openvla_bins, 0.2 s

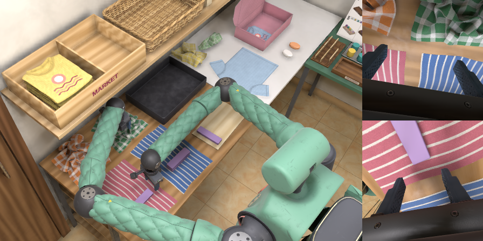R -136 292 1773, -4 60 80, -64 -63 45, 60. L -304 65 1876, -4 61 79, 68 -57 46, 110. Base. Camera 2474, 4 -61 -80

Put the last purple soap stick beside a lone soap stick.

150 109 142 127 142 148 140 128 128 128 128 128 128 255 128 128 128
